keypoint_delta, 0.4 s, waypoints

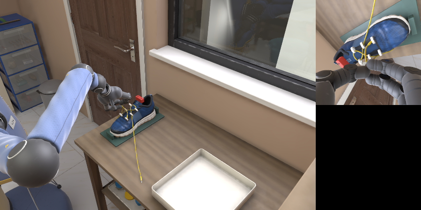R -198 784 1083, 23 80 55, -93 35 -13, 0, tips 0 -8 158, 15 6 160, -15 5 159. Base. Camera 961, -1 59 81, 100 2 0

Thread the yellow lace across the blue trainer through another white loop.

R495507519t500506497i500495497m500495497 B500500500
